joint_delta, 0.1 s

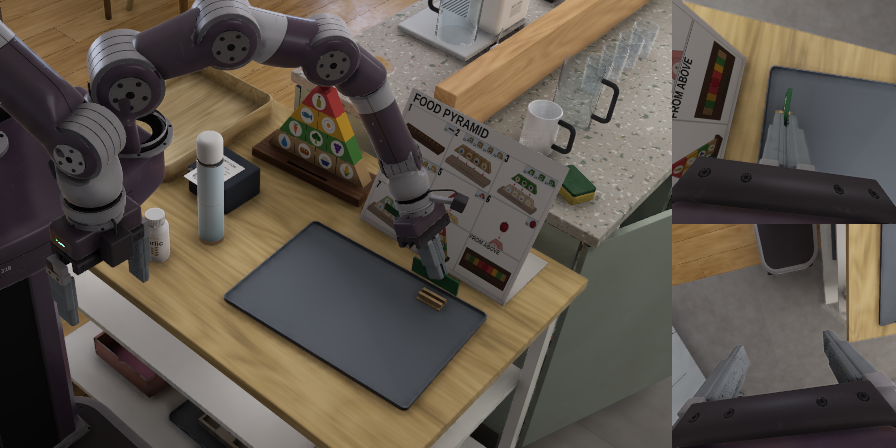R joints -22 -4 21 110 0 54 22, 343 -71 432, 0 0 -100, 0 100 0, 94. L joints 57 67 28 60 75 25 57, 415 574 79, 50 3 -87, 6 -100 0, 4. Torso joints 771. Base. Camera 1055 -531 1284, -47 59 -66, 74 67 7

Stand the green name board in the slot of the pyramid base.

R499501500499500500501500 L527432526567421559429496 B500500500
